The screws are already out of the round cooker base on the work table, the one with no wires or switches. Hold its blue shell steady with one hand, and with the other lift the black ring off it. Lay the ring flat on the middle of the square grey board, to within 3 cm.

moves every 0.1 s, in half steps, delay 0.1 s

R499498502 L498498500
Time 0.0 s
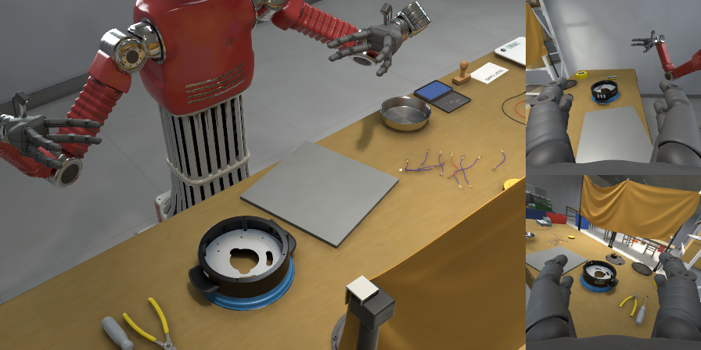C540 R396677492595507471474471408126t518426647i518574647m482574647r482426647e352740554 L550677570428507431431509572126t518574647i518426647m482426647r482574647e574724671

R511508502502502501500 L490504484504496499500t500496500i500504500m500504500r500496500
R527526500507506504500 L476516458507492496500t500493500i500508500m500508500r500492500
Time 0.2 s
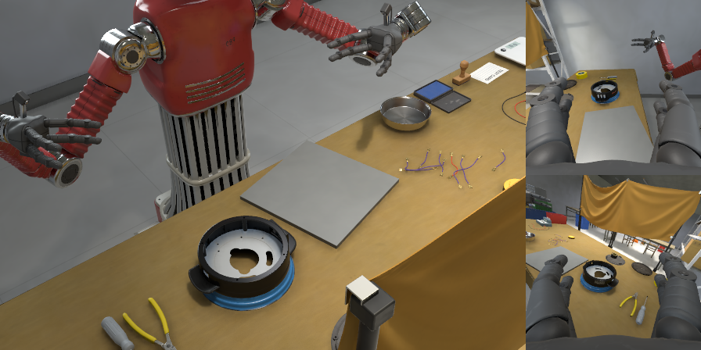C540 R396678492595507471474471408126t518426647i518574647m482574647r482426647e352740554 L550678569429507430431509572126t518574647i518426647m482426647r482574647e574724671

R541544501510510508500 L464528434511486495500t500490500i500510500m500510500r500490500
R549554501512512509500 L457534420515482494500t500490500i500510500m500510500r500490500
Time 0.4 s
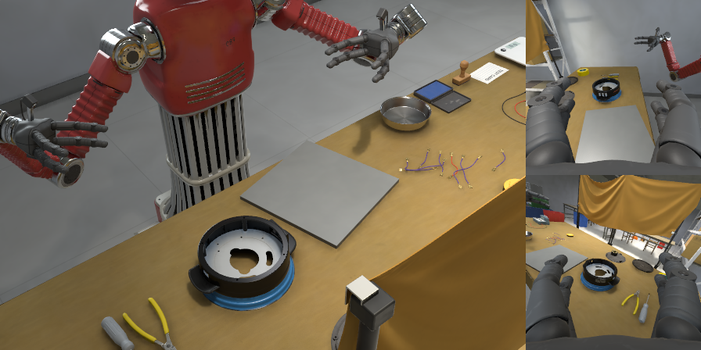C540 R400682491594510468472474408126t518426647i518574647m482574647r482426647e352742556 L547680563431511428429508570120t518568647i518432647m482432647r482568647e574724669

R556558501514512509500 L453536414515482494500t500492500i500510500m500510500r500490500
R556560501516512509500 L453536412515482494500t500494500i500510500m500510500r500490500
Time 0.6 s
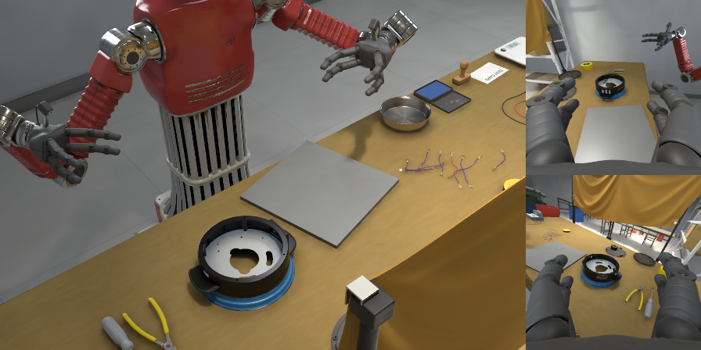C540 R406688491592515464468477408126t518426647i518574647m482574647r482426647e353745559 L543684554437517425424505565107t518561647i518439647m482439647r482561647e574724665

R558562501517512510500 L453538412517480494500t500494500i500511500m500511500r500489500
R558560501515512511500 L453538412517480494500t500494500i500511500m500511500r500489500
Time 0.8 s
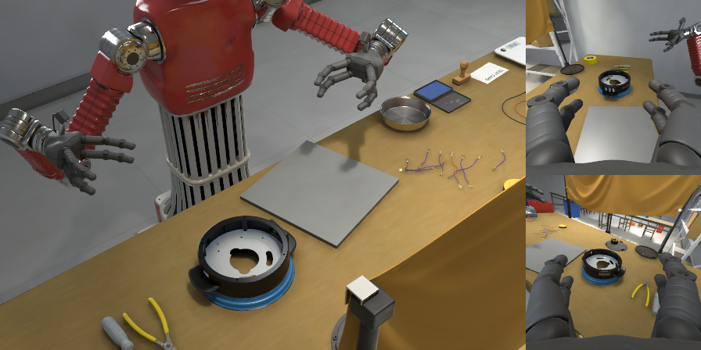C540 R412695491590521461465482408126t518426647i518574647m482574647r482426647e354747562 L538689544442522422420503560096t518557647i518445647m482445647r482555647e574723659

R556560501515514511500 L455536412515480494500t500493500i500511500m500511500r500489500
R556560501515514511500 L455536410515480494500t500493500i500510500m500510500r500490500
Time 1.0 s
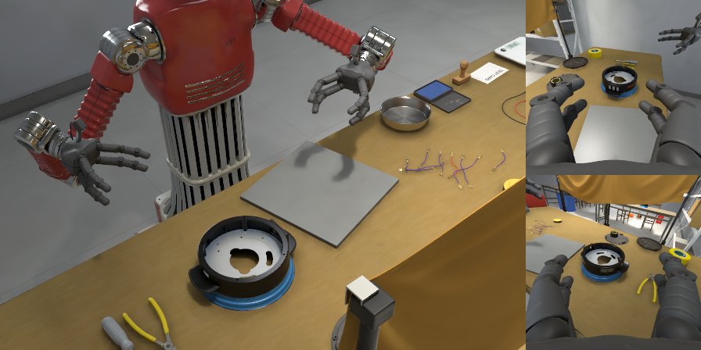C540 R418702491587527459461485409126t518426647i518574647m482574647r482426647e355749565 L533694535448528420416501555085t518553647i518452647m482452647r482548647e573721652

R558560501514512509500e518518514 L453536410517482494500t500492500i500505500m500505500r500495500
R558562501514512509500e521516510 L451538411517482494500t500492500i500503500m500503500r500497500
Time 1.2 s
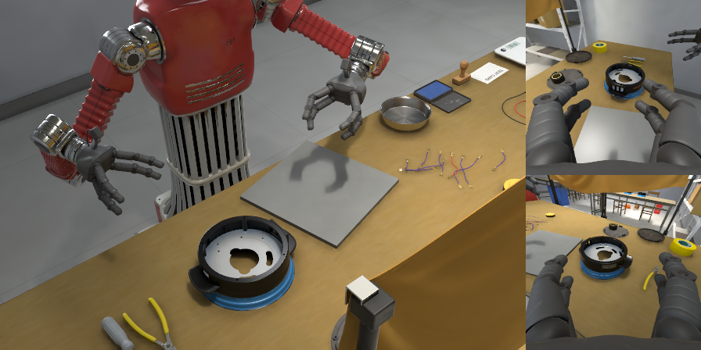C540 R424709491584533456457489410126t518426647i518574647m482574647r482426647e355751567 L528698525454534418413500549075t518549647i518458647m482458647r482542647e571720644

R557562499515514511500e518514506 L452538408517480492500t500500499i500505500m500505500r500495500
R556560501515512511500e518510500 L453538412515480492500t500490499i500521496m500521496r500479496
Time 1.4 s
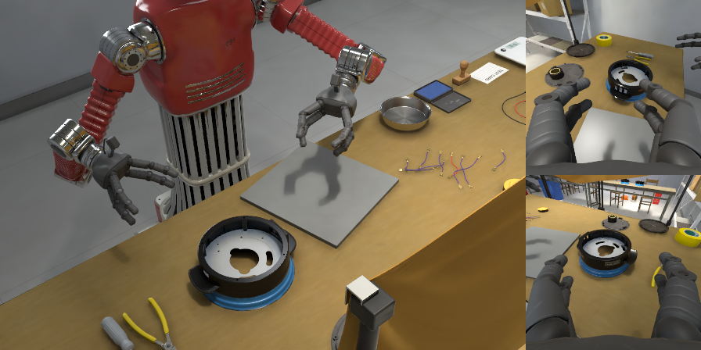C540 R431717491580538454453492412126t518426647i518574647m482574647r482426647e358753568 L523703515460540418410499543069t518544647i518459647m482459647r482541647e567718635

R556558501517512510500e524512497 L453536412515480494500t500499500i500500499m500500499r500500499
R558558501517514510500 L453538410517480494500t500497500i500494500m500494500r500506500
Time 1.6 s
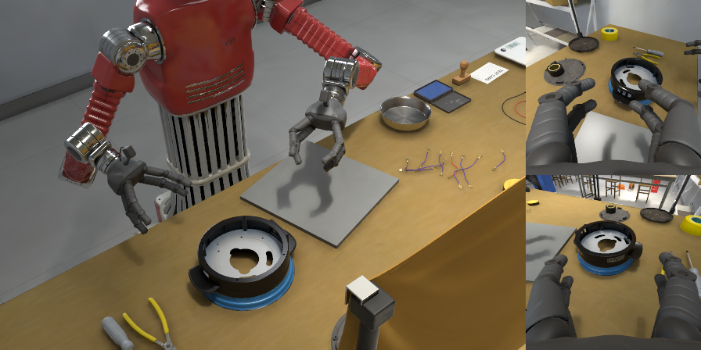C540 R437724491576544453449496414126t518426647i518574647m482574647r482426647e360754569 L518707505467546418407499537054t518540646i518470645m482470645r482530645e562716626

R557560505514514509500 L453536410517480494500t500498500i500492501m500492501r500508501
R554560510510514510500 L453538412517480494500t500499500i500496501m500496501r500505501
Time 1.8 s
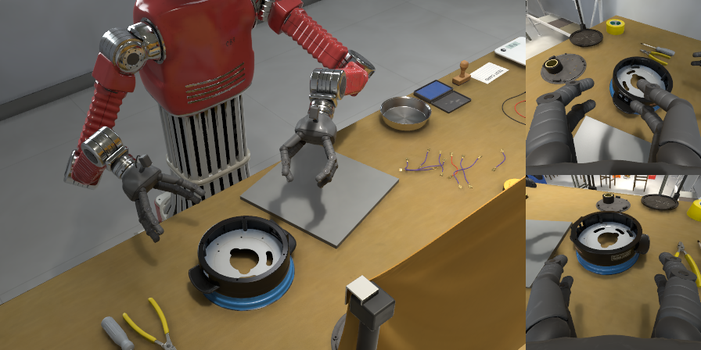C540 R443731491572550451445499417126t518426647i518574647m482574647r482426647e363755568 L513712495474552419405499530062t518540646i518463646m482463646r482537646e556714617

R548554512508514508500 L458542417515482494500
R542548515506514507500e541524519 L461546421511484495500
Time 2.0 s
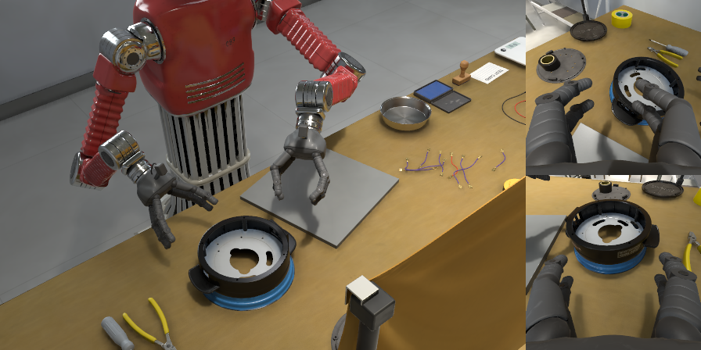C540 R449737492567554450440500420126t518426647i518574647m482574647r482426647e366757568 L509716486480557421403499524062t518539646i518461646m482461646r482539646e548711608

R537542516505512505500 L471550435507490496500t500501500i500499500m500499500
R530532514503510503500 L486550458
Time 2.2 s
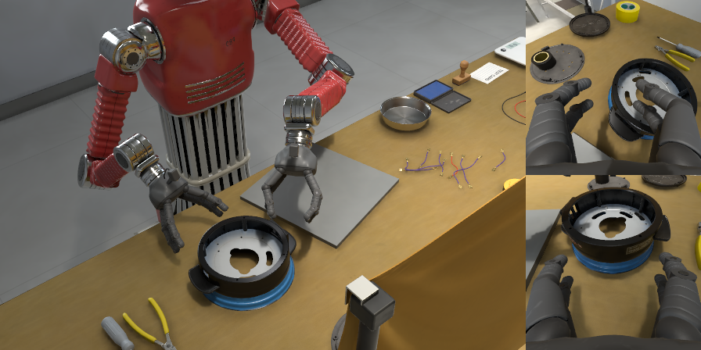C540 R453743493563557447436500423126t518426647i518574647m482574647r482426647e371760570 L505722477485561422402499519063t518539646i518461647m482461647r482540647e539708600

R521522510503508503500 L494538475
hold
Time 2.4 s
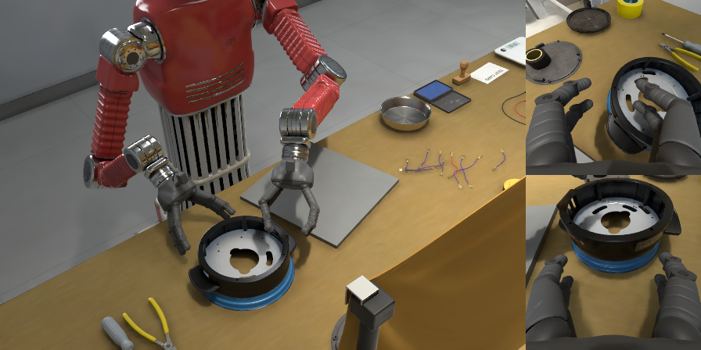C540 R457747494561558446433500425126t518426647i518574647m482574647r482426647e374762572 L504728473486562422402500518064t518540646i518460647m482460647r482540647e533707597

R500498502500500500500 L498500500
hold
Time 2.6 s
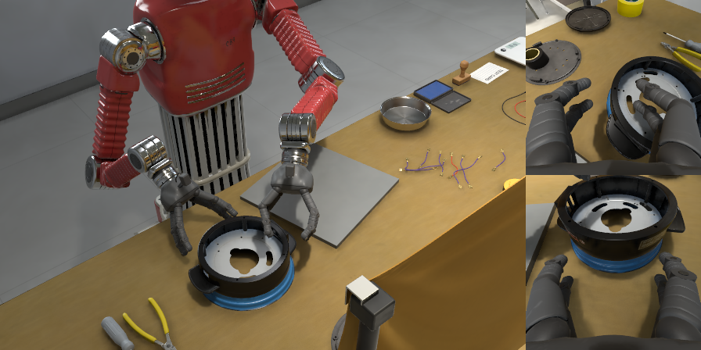C540 R457747494560559446433500426126t518426647i518574647m482574647r482426647e375762572 L504728473486561422402500518064t518540646i518460647m482460647r482540647e532707597

hold
hold
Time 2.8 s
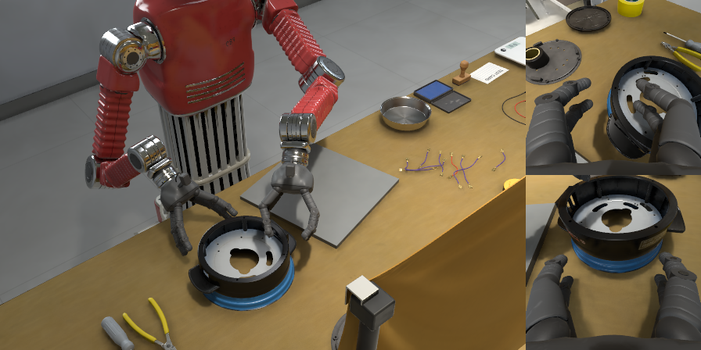C540 R457747494560559446433500426126t518426647i518574647m482574647r482426647e375762572 L504729473486561422402500518064t518540646i518460647m482460647r482540647e532707597

hold
R496494501 L499494502
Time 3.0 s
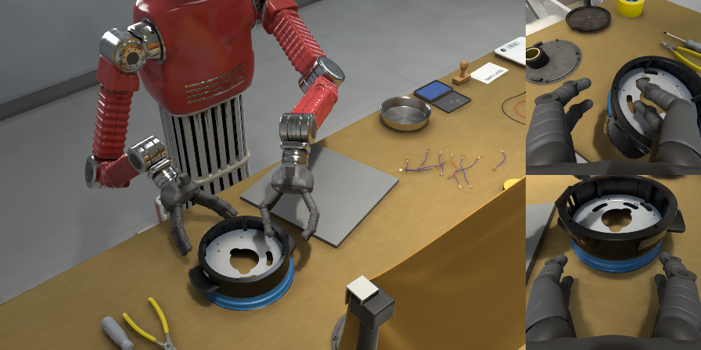C540 R457747494560559446433500426126t518426647i518574647m482574647r482426647e375762572 L504729473486561422402500518064t518540646i518460647m482460647r482540647e532707597

hold
R499496502
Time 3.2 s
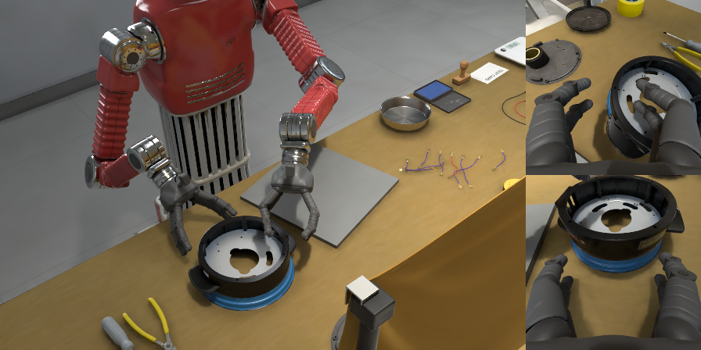C540 R457747494560559446433500426126t518426647i518574647m482574647r482426647e375762572 L504728473486561422402500518064t518540646i518460647m482460647r482540647e532707597

hold
L498496500
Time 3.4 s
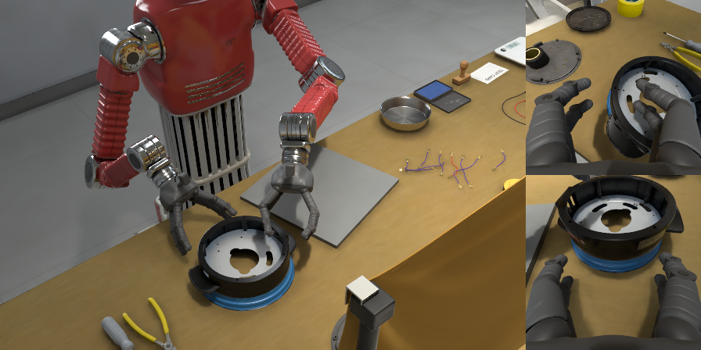C540 R457747494560559446433500426126t518426647i518574647m482574647r482426647e375762572 L504728473486561422402500518064t518540646i518460647m482460647r482540647e532707597

L498500500t500498500i500502500m500502500r500498500
L497516497500498500500t500495500i500505500m500505500r500495500
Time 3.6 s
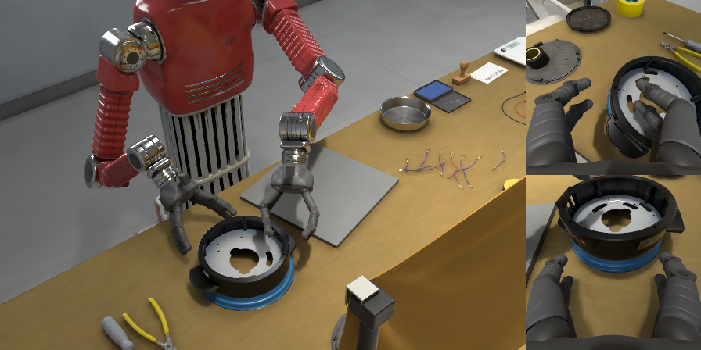C540 R457747494560559446433500426126t518426647i518574647m482574647r482426647e375762572 L504728473486561422402500518064t518540646i518460647m482460647r482540647e532707597

L496534491500496500500
L496538491502496500500t500495500i500505500m500505500r500495500
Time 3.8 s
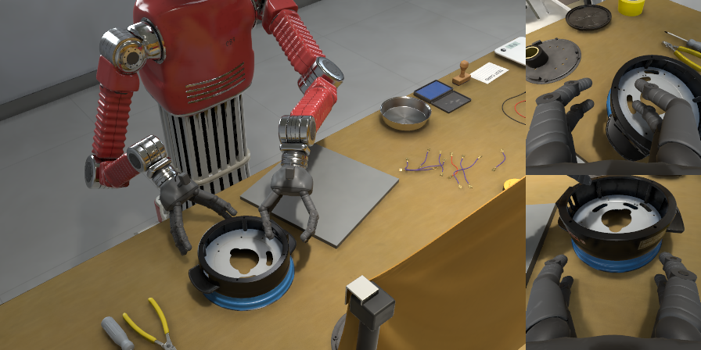C540 R457747495560559446433500426126t518426647i518574647m482574647r482426647e375762572 L504731472487561422401500517058t518537646i518463647m482463647r482537647e531708597

L498534492500496498500t500495500i500505500m500505500r500495500e481516496
L499526494t500495500i500505500m500505500r500495500e483514498
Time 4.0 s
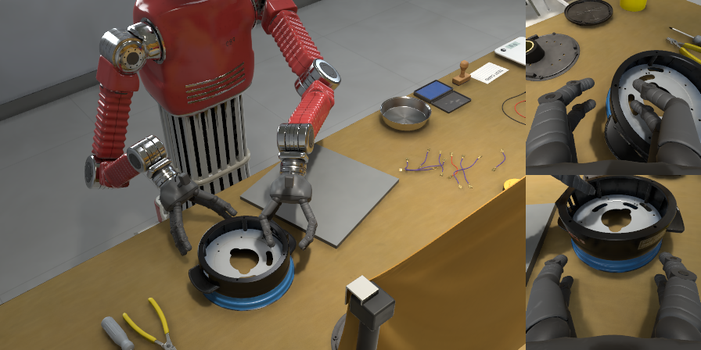C540 R457747494560559446433500426126t518426647i518574647m482574647r482426647e375762572 L503736471488562422401500515053t518534647i518465647m482465647r482535647e529709596

L499520494500498500500t500495500i500505500m500505500r500495500e487508497
L497514497t500495500i500505500m500505500r500494500
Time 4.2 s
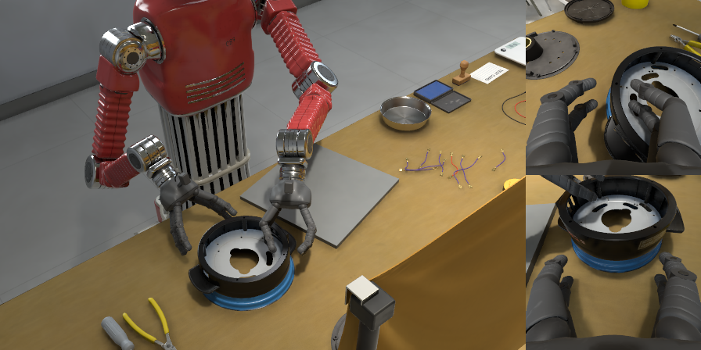C540 R457747494560559446433500426126t518426647i518574647m482574647r482426647e375762572 L503738470489561422401500515047t518531647i518468647m482468647r482532647e527711596

L497512497t500495500i500505500m500505500r500494500
L498504499t500495500i500505500m500505500r500494500
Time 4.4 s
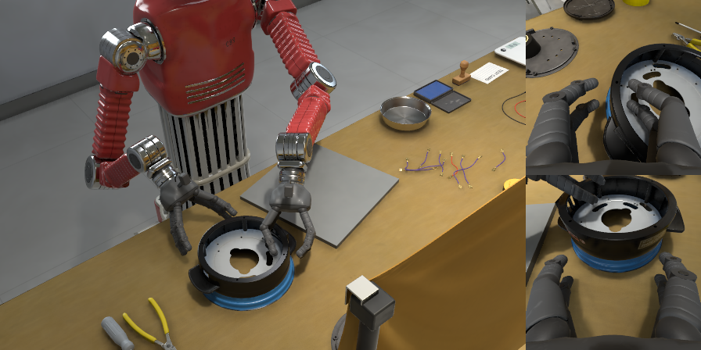C540 R457747494560559446433500426126t518426647i518574647m482574647r482426647e375762572 L503740470489562422401500514040t518527647i518471647m482471647r482528647e526711596

Lt500495500i500505500m500505500r500494500
Lt500495500i500505500m500505500r500494500
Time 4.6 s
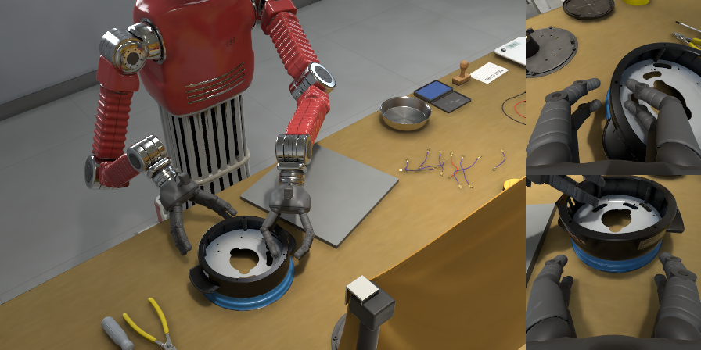C540 R457747494560559446433500426126t518426647i518574647m482574647r482426647e375762572 L503741469489562422401500514034t518524646i518474647m482474647r482525647e525711595

Lt500495500i500505500m500505500r500494500
Lt500495500i500505500m500505500r500494500
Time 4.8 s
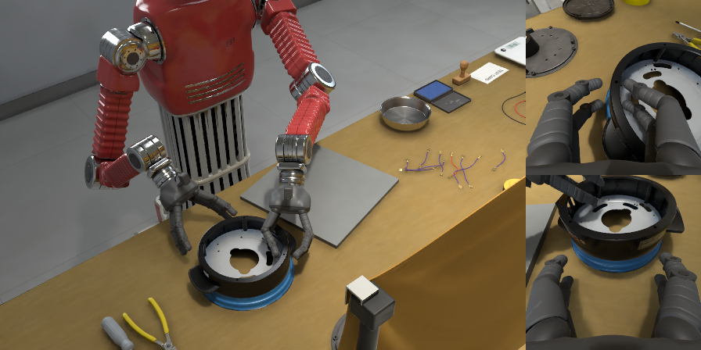C540 R457747494560559446433500426126t518426647i518574647m482574647r482426647e375762572 L503741469489562422401500514028t518521646i518477647m482477647r482521647e526711595

Rt500499499i500501499m500501499r500499499 Lt500495500i500505500m500505500r500494500
Rt500493496i500508496m500508496r500492496 Lt500495500i500505500m500505500r500494500
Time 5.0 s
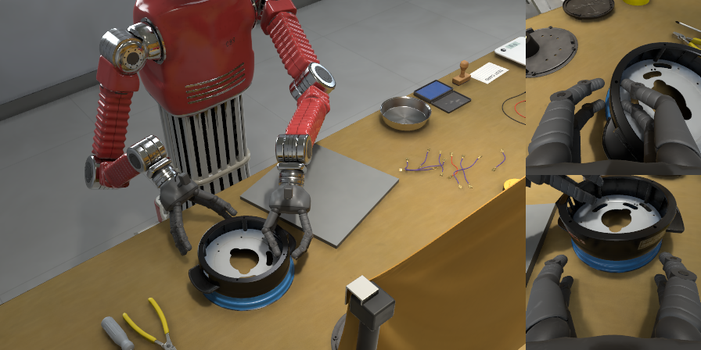C540 R457747494560559446433500426126t518426647i518574647m482574647r482426647e375762572 L503741469489562422401500514022t518518646i518480647m482480647r482518647e526711595

Rt500483490i500517491m500517491r500483491 Lt500495500i500505500m500505500r500494500
Rt500477484i500524485m500524485r500476485 Lt500495500i500505500m500505500r500494500
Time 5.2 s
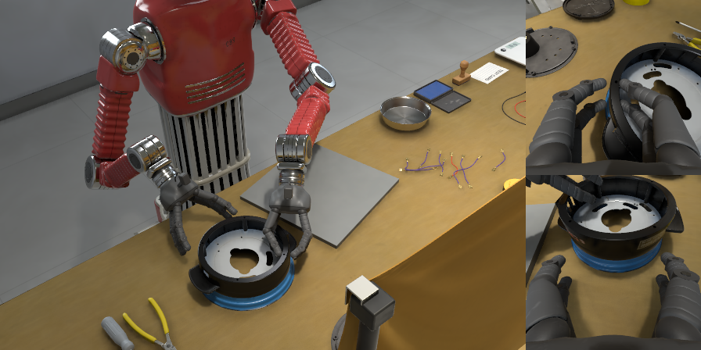C540 R457747494560559446433500426126t518421644i518578644m482578644r482422644e375762572 L503741469489562422401500514016t518515647i518483647m482483647r482514647e526711595

Rt500481485i500521486m500521486r500479486 Lt500495500i500505500m500505500r500494500
Ri500513490m500513490r500487490 Lt500501500i500503500m500506500r500494500
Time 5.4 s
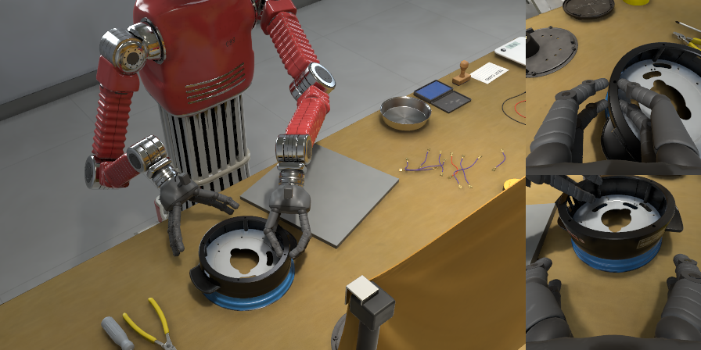C540 R457747494560559446433500426126t518405633i518593636m482593636r482407636e375762572 L503741469489562422401500514012t518513647i518485647m482485647r482511647e526711595

Li500501499m500501499r500494499
Lt500494498i500507497m500506497r500496498
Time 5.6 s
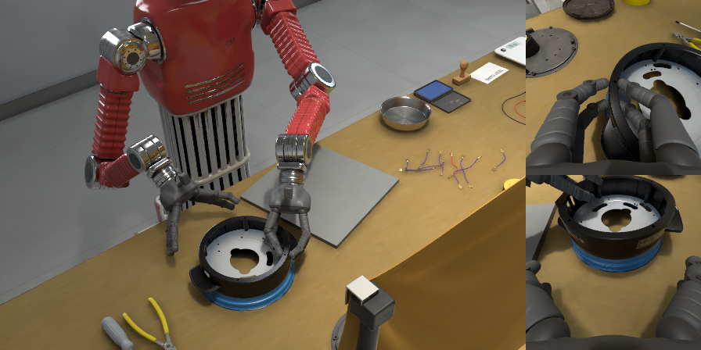C540 R457747494560559446433500426126t518399628i518601630m482601630r482399630e375762572 L503741469489562422401500514012t518514647i518486647m482487648r482508647e526711595

Lt500492498i500506498r500499499
Lt500490496i500510496m500510496r500495497
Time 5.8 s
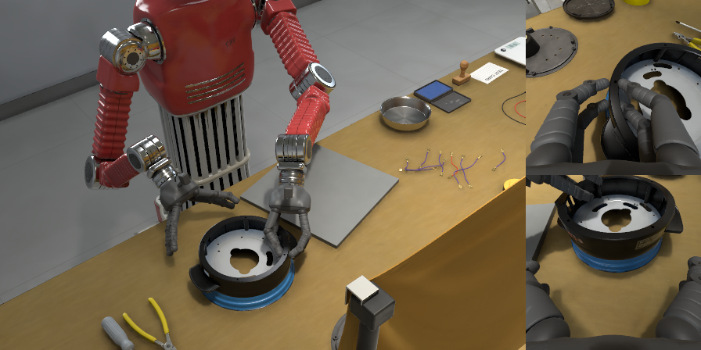C540 R457747494560559446433500426126t518399627i518602629m482602629r482398629e375762572 L503741469489562422401500514010t518513647i518487647m482487647r482505646e526711595

R508500492500502498500t500501501i500498502m500498502r500502502 Lt500480490i500525487m500525487r500481489
R524506478498506499500t500504503i500494505m500494505r500506505 Lt500471483i500538476m500537476r500469479
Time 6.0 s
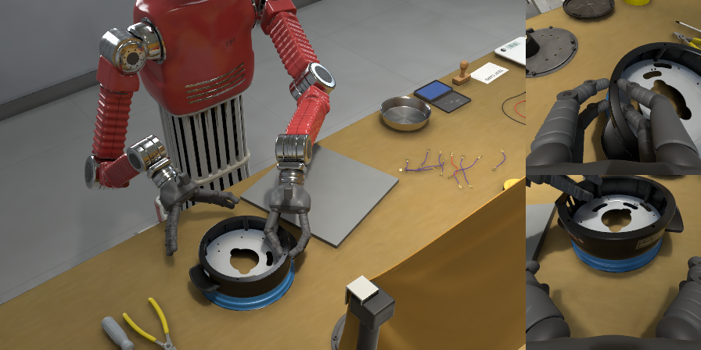C540 R457747494560559446433500426126t518399627i518602629m482602629r482398629e375762572 L503741469489562422401500514009t518512647i518487646m482488646r482504645e526711595

R533508472495508497500t500501500i500499501m500499501r500501501 Lt500470482i500539474m500538474
R533508472497506497500t500503502i500496503m500496503r500504503e538508497 Li500538475m500538475
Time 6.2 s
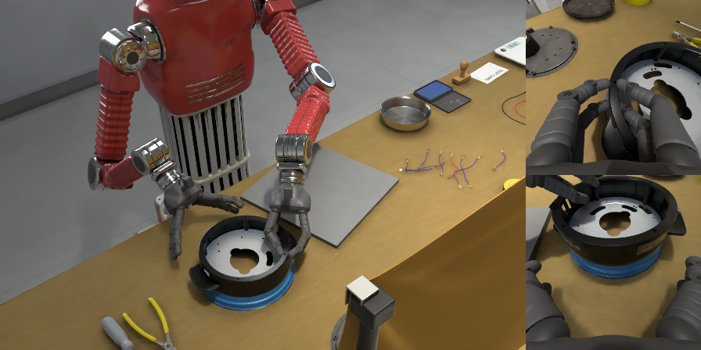C540 R460748491559558443431500428126t518401629i518599631m482599631r482401631e377762571 L503741469489562422401500514007t518511646i518488646m482489646r482502644e526711595

R527506475497506497500t500499499i500501498m500501498r500499498 Lt500472483
R524506480 Lr500473482
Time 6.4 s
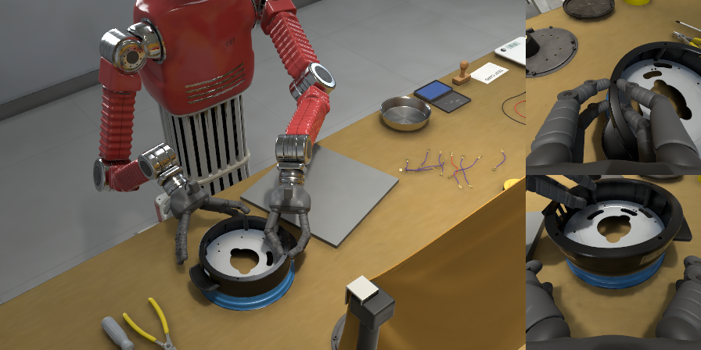C540 R463749488559556442429500429126t518402629i518598632m482598632r482402632e381763571 L503741469489562422401500514007t518511646i518488646m482489646r482502644e525711595

R517504486498504499500t500499499
R514502489498504499500
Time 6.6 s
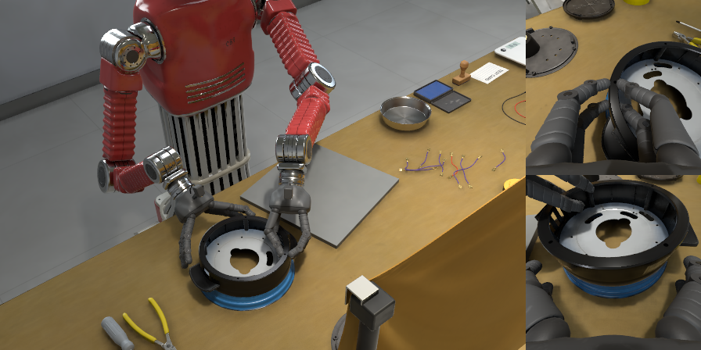C540 R466750486558556440428500430126t518401628i518598631m482598631r482402631e385764570 L503741469489562422401500514007t518511646i518488646m482489646r482502644e525711595

R510500491
Ri500503498m500503498r500497498
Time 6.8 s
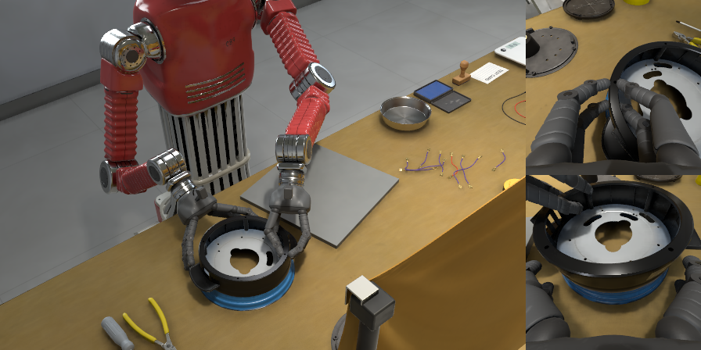C540 R467751484557555439427500431126t518401628i518597632m482597632r482403632e386764570 L503741469489562422401500514007t518511646i518488646m482489646r482502644e525711595

hold
hold
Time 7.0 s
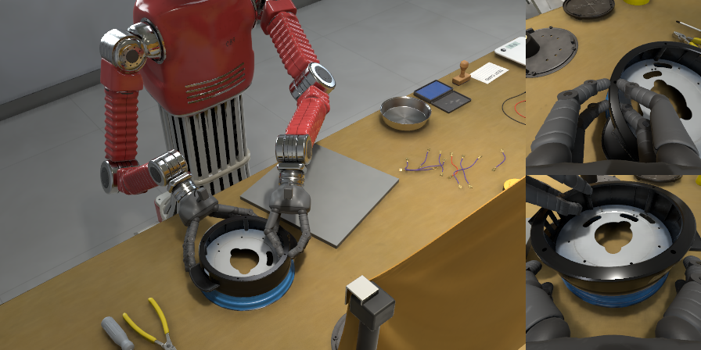C540 R468751484557555439427500432126t518401628i518599631m482599631r482401631e387764570 L503741469489562422401500514007t518511646i518488646m482489646r482502644e525711595

Rm500499501r500501501 Lt500471483r500474483
hold
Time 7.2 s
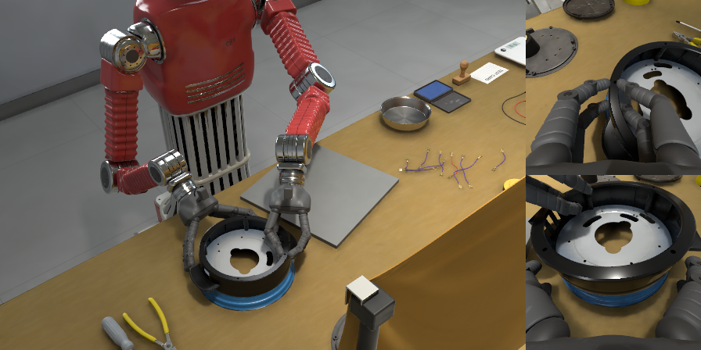C540 R468751484557555439427500432126t518401628i518600630m482600630r482400630e387764570 L503741469489562422401500514007t518511646i518488646m482489646r482502644e525711595

Rm500496503r500504503
Rm500496503r500504503
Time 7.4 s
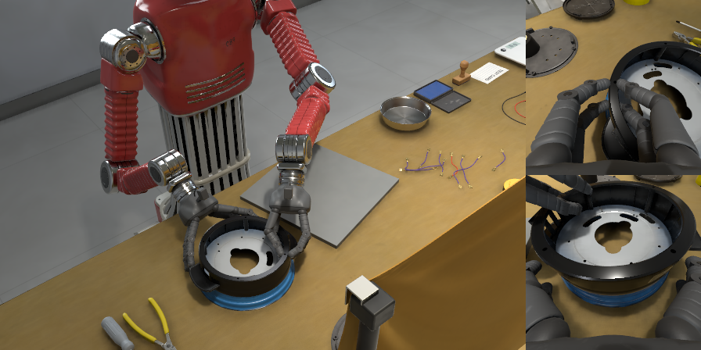C540 R468751484557555439427500432126t518401628i518600630m482599631r482401631e387764570 L503741469489562422401500514007t518511646i518488646m482489646r482502644e525711595

Rm500496503r500504503
Rm500496503r500504503
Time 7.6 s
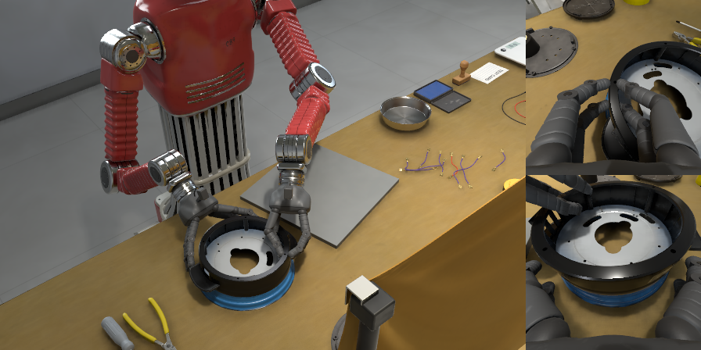C540 R468751484557555439427500432126t518401628i518600630m482596633r482404633e387764570 L503741469489562422401500514007t518511646i518488646m482489646r482502644e525711595

Rm500496503r500504503
Rm500496503r500504503 Li500539474r500475484
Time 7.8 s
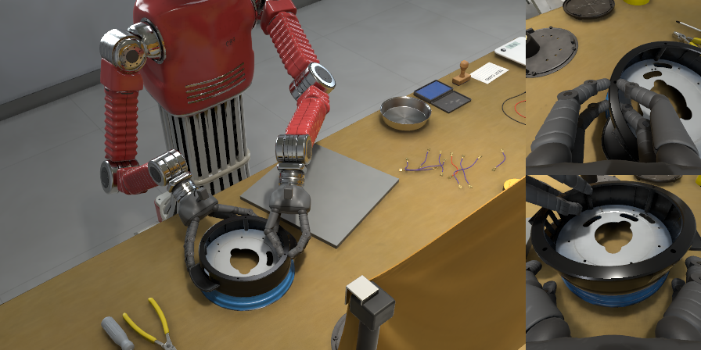C540 R468751484557555439427500432126t518401628i518600630m482594635r482406635e387764570 L503741469489562422401500514007t518511646i518488646m482489646r482502644e525711595

Rm500496502r500504502
Rm500496502r500504502
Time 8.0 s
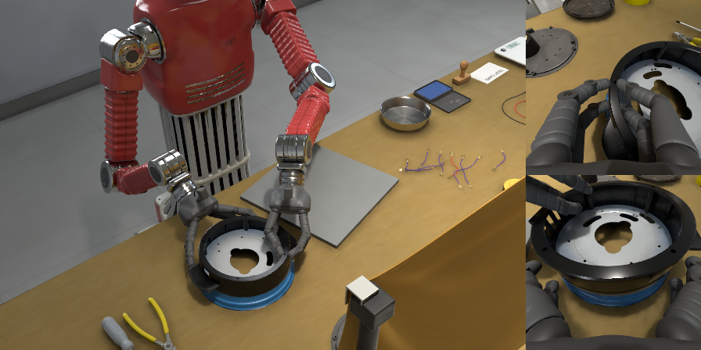C540 R468751484557555439427500432126t518401628i518600630m482592637r482408637e387764570 L503741469489562422401500514007t518511646i518488646m482489646r482502644e525711595

Rm500497502r500503502
hold
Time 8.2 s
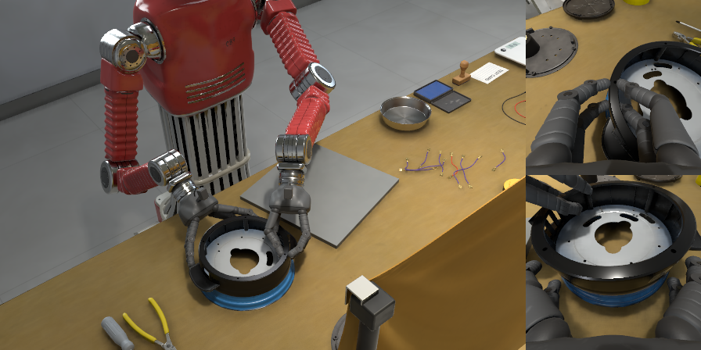C540 R468751484557555439427500432126t518401628i518600630m482589638r482411638e387764570 L503741469489562422401500514007t518511646i518488646m482489646r482502644e525711595

Rm500499501r500501501
Rm500498502r500502502
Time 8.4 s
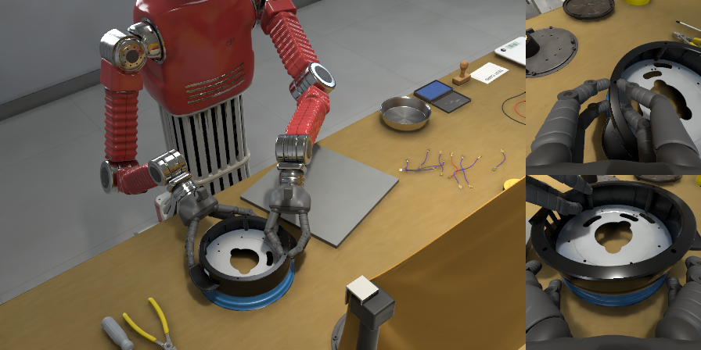C540 R468751484557555439427500432126t518401628i518600630m482588639r482412639e387764570 L503741469489562422401500514007t518511646i518488646m482489646r482502644e525711595

Rm500497502r500503502
Rm500496502r500504502 Lt500471482r500476485
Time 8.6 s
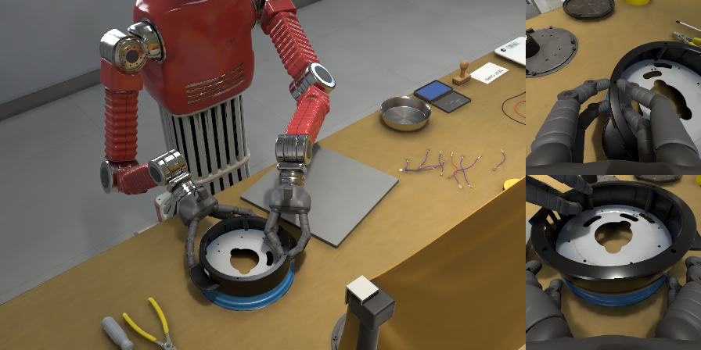C540 R468751484557555439427500432126t518401628i518600630m482587639r482413639e387764570 L503741469489562422401500514007t518511646i518488646m482489646r482502644e525711595

Rm500496502r500504502
Rm500497502r500503502
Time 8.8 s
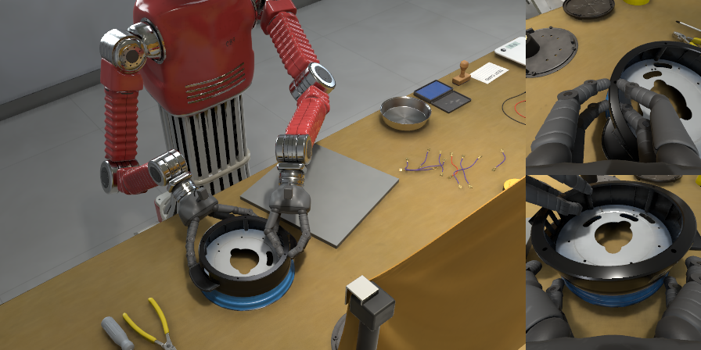C540 R468751484557555439427500432126t518401628i518600630m482585641r482415641e387764570 L503741469489562422401500514007t518511646i518488646m482489646r482502644e525711595

L500490502
Rr500503501 L500482502
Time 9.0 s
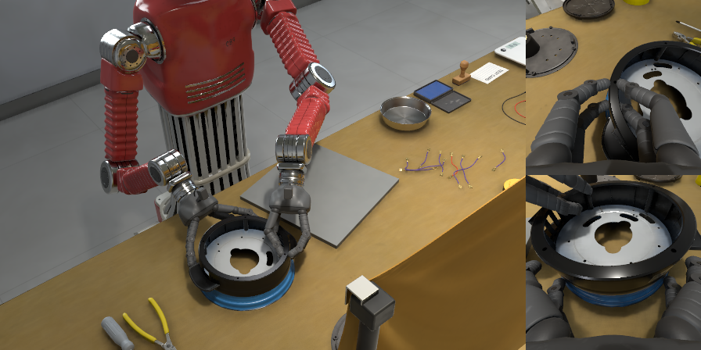C540 R468751484557555439427500432126t518401628i518600630m482585641r482416641e387764570 L503741469489562422401500514007t518511646i518488646m482489646r482502644e525711595

Rr500504502 L499476502
L499472502
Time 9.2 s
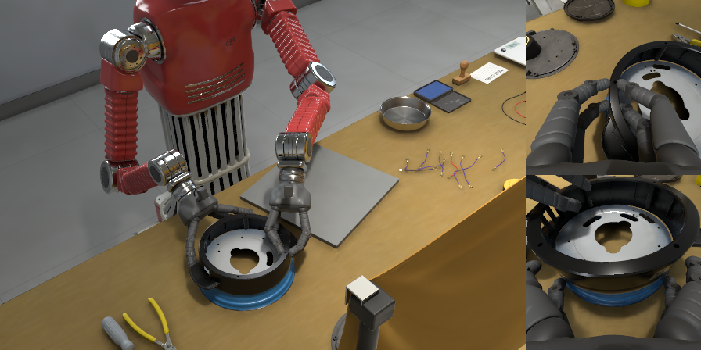C540 R468751484557555439427500432126t518401628i518600630m482585641r482417642e387764570 L503739469489562422401501514007t518511646i518488646m482489646r482502644e526710595

L499466502
L498462500r500477486
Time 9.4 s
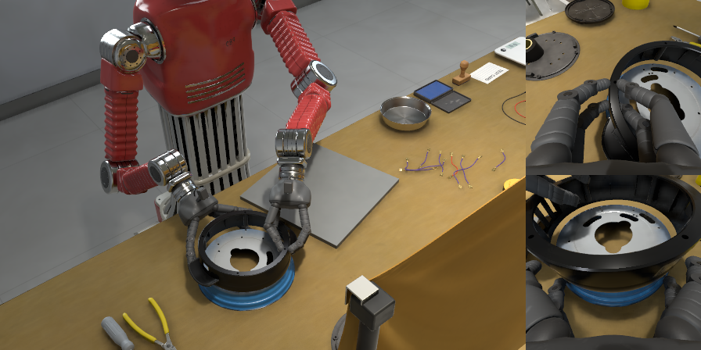C540 R468751484557555439427500431126t518401628i518600630m482585641r482417642e387764570 L503736469489562422401500514007t518511646i518488646m482489646r482502644e526709595

L498474500
hold
